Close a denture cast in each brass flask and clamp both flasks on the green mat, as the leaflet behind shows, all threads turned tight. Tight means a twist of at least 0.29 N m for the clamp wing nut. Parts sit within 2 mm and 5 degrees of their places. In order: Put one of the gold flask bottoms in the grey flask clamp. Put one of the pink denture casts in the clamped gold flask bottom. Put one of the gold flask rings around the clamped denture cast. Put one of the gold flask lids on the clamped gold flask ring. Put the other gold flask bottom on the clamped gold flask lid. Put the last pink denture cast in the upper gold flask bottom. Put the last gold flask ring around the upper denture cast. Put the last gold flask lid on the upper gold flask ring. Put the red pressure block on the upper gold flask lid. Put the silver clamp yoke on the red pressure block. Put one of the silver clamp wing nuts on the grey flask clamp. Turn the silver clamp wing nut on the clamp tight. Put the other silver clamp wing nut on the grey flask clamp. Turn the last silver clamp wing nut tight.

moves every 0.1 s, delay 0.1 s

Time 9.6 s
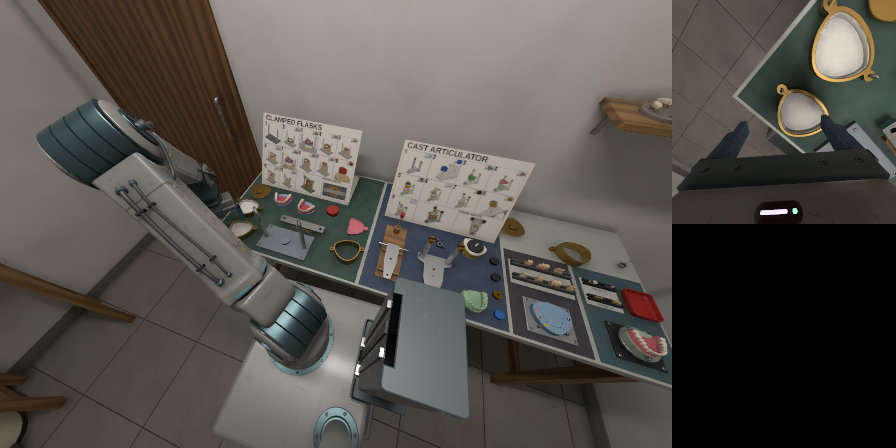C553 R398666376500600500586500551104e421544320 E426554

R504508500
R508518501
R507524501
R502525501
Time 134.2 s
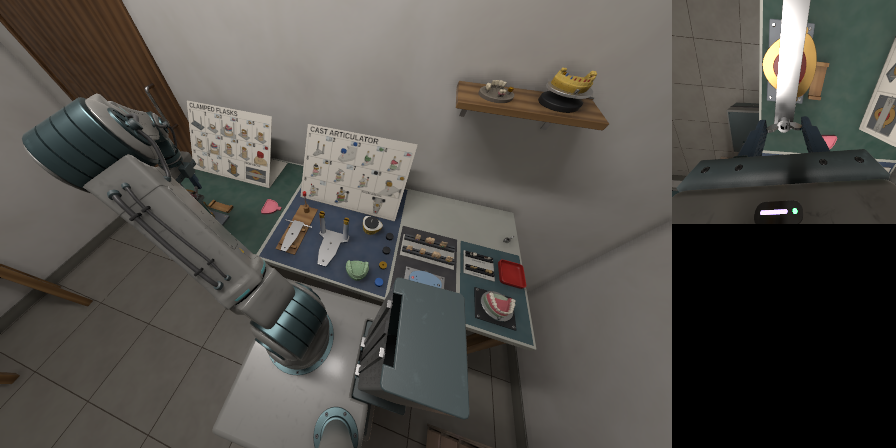C553 R379636385501600499515501599049e421542317 E426554

hold
R499502501501500500500
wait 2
R500501501501508500500
R500501500501518500500
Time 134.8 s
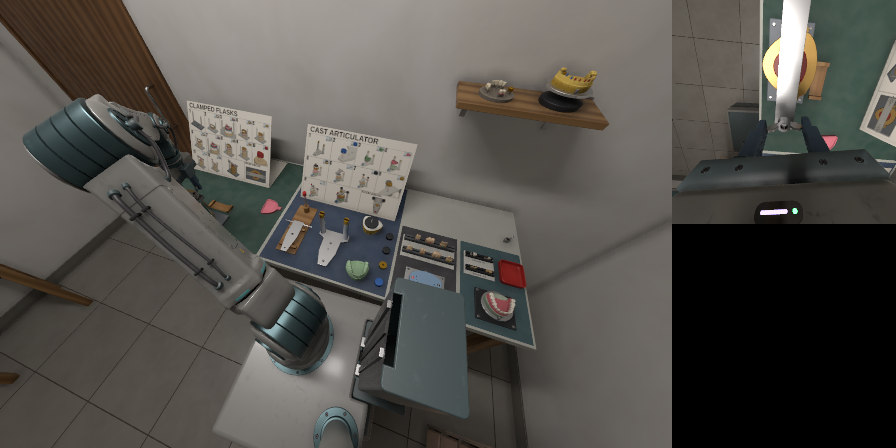C553 R379636386501600500515500599048e421542317 E426554

R500501500501531500500
R500501500501543500500
R500501500501549499500
R500501500500549499500
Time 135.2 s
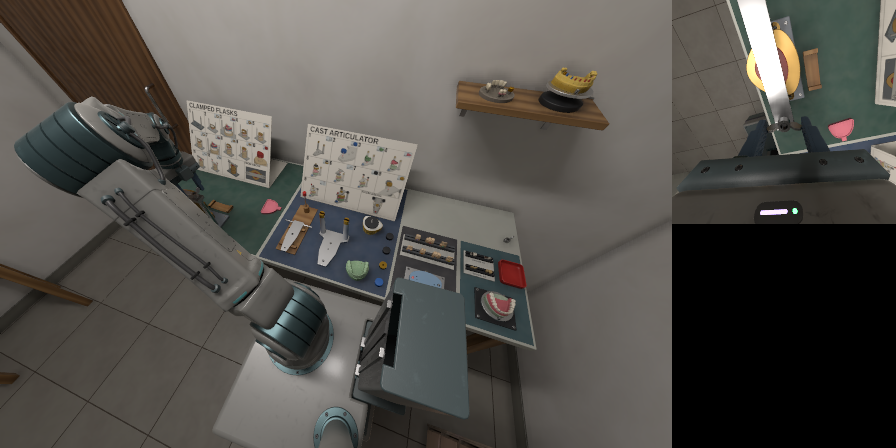C553 R379636385500600500555500584048e419543315 E426554

R500501500500549499500
R500501500501550499500e486508489
R499501500501550499500
R499500500500546499514
